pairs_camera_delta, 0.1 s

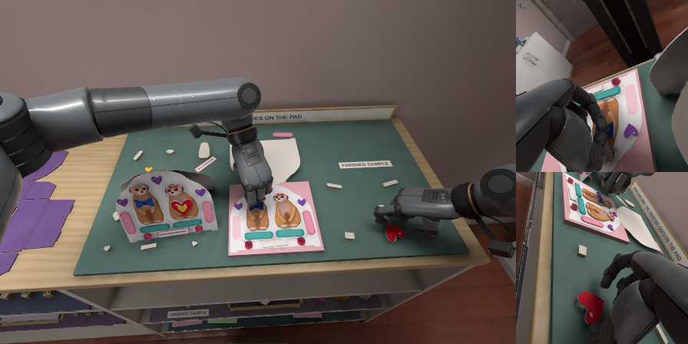R 316 124 566, 0 63 77, -85 -40 33, 30, tips 18 14 108, 27 78 109, 6 44 75, -13 40 66. L -20 56 600, -1 63 78, -47 -69 55, 0, tips 17 -39 108, 24 -51 109, 6 -44 75, -13 -40 67. Base. Camera 556, 0 -63 -77

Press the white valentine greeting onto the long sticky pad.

R: position x=+0 y=+0 z=+0 grip=+1 thumb thumb_x=+0 thumb_y=+0 thumb_z=+0 index index_x=+0 index_y=+0 index_z=+0 middle middle_x=+0 middle_y=+0 middle_z=+0 ring ring_x=+0 ring_y=+0 ring_z=+0 | L: position x=+0 y=+0 z=+0 rotation rx=-0.3 ry=-0.2 rz=-0.1 thumb thumb_x=+1 thumb_y=-2 thumb_z=-2 index index_x=+0 index_y=+2 index_z=-1 middle middle_x=+0 middle_y=+0 middle_z=-3 ring ring_x=+0 ring_y=+0 ring_z=-3 | base forward=+0 left=+0 turn_left=+0.0
